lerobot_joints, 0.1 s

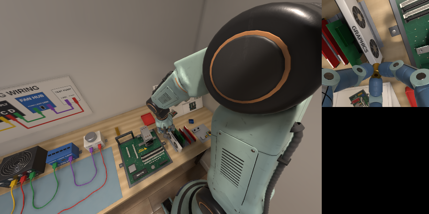R joints -4 6 129 -21 41 -16, 343 -30 152, 1 -22 -97, 81 58 -13, 8, tips 0 -11 145, 11 6 146, -10 6 145. Torso joints 292. Base. Camera 43 172 697, 63 -33 -70, -47 -88 0
{"j1.pos": -4.4, "j2.pos": 6.0, "j3.pos": 129.2, "j4.pos": -21.1, "j5.pos": 40.5, "j6.pos": -15.6, "grip.pos": 6, "thumb_x.pos": 0.0, "thumb_y.pos": -11.3, "thumb_z.pos": 145.5, "index_x.pos": 11.3, "index_y.pos": 6.4, "index_z.pos": 145.8, "middle_x.pos": -9.8, "middle_y.pos": 6.2, "middle_z.pos": 145.4, "t1.pos": 291.8, "forward.pos": 0.0, "left.pos": 0.0, "turn_left.pos": 0.0}

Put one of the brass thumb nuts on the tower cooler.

{"j1.pos": -11.4, "j2.pos": 6.9, "j3.pos": 124.8, "j4.pos": -19.3, "j5.pos": 45.4, "j6.pos": -12.0, "grip.pos": 0, "thumb_x.pos": 0.0, "thumb_y.pos": -0.3, "thumb_z.pos": 139.5, "index_x.pos": -4.0, "index_y.pos": -1.9, "index_z.pos": 136.6, "middle_x.pos": 3.8, "middle_y.pos": -0.5, "middle_z.pos": 137.4, "t1.pos": 291.8, "forward.pos": -0.2, "left.pos": 0.0, "turn_left.pos": 0.0}
